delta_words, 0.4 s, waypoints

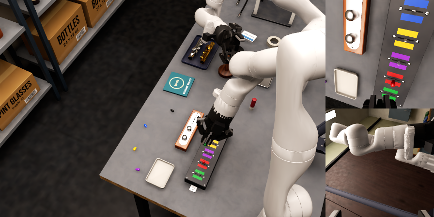R 243 880 853, 25 -28 -93, -22 92 -33, 85. L 127 999 561, -31 93 -21, 93 24 -28, 9. Camera 1143, -2 82 57, 100 2 0

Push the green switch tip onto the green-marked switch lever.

L left 17 down 40 near 55 tipnear 14 cw 6 tipright 4 close 9
